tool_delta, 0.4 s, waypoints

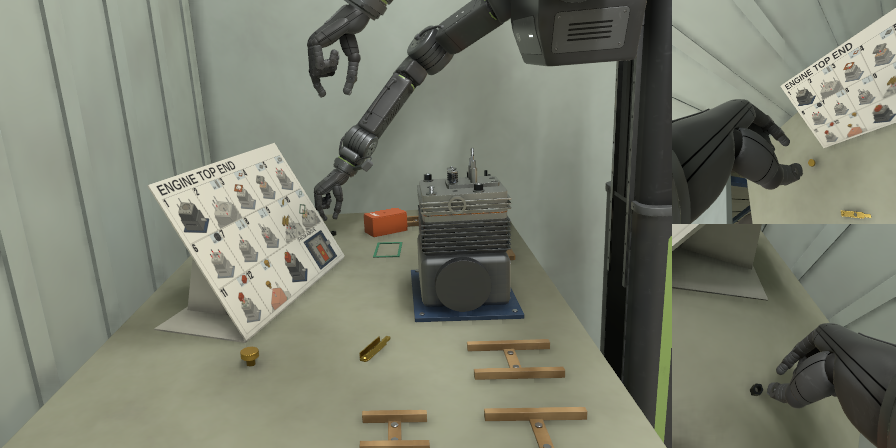R -48 392 1453, 0 100 -1, -97 -1 -23, 5, tips 13 27 104, 13 52 105, 5 37 62, -8 34 55, -18 33 50. L -6 48 902, 0 100 0, 99 0 -10, 14, tips 12 -21 104, 13 -59 106, 5 -37 62, -8 -33 55, -18 -33 50. Base. Camera 1184, -2 27 96, 100 8 0

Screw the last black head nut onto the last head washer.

R502501500500500500499t500500500i500500500m500500499r500500500l500500499 L500500500500500500501t500500500i499500500m500500500r500500500l500500499 B500500500
